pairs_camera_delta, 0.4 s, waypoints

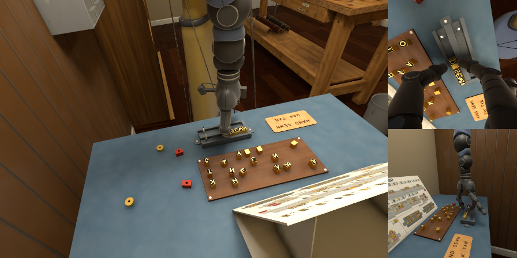R 109 -5 678, 10 73 68, 25 -68 69, 73, tips 0 -22 177, 15 21 178, -15 125 156. Base. Camera 528, -10 -73 -68

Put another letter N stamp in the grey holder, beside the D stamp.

position x=+38 y=+5 z=-42 rotation rx=+2.6 ry=+19.8 rz=+18.5 grip=+1 thumb thumb_x=+0 thumb_y=+0 thumb_z=+0 index index_x=+0 index_y=+0 index_z=+0 middle middle_x=+0 middle_y=+1 middle_z=-1 | base forward=+0 left=+0 turn_left=+0.0
